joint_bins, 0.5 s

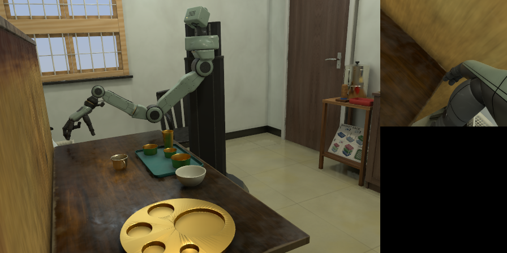R joints 69 46 78 12 -86 -17, 401 -671 756, 2 -4 -100, 65 -76 4, 115, tips 19 -13 147, 31 125 149, 8 126 150, -13 48 80. Torso joints 364. Base. Camera 1885 134 1185, -96 -12 -25, -11 99 -5

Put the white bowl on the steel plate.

93 136 123 117 129 143 255 128 128 128 128 128 128 128 128 128 128 128 128 128 128 128 128
